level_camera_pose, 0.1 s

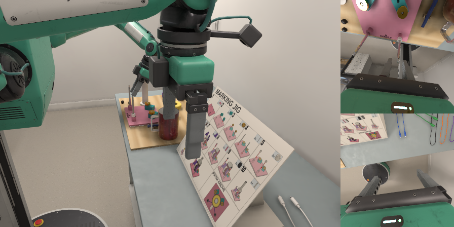R 19 195 340, 0 100 0, 27 0 -96, 110. L -155 410 1040, -47 87 -13, 26 -1 -96, 30. Base. Camera 579, 1 44 90, 100 -2 0
R505549335500600500527500404110 L461603510453587487526499404030 B500500500

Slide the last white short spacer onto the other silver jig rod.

L464601512455589488525499403030
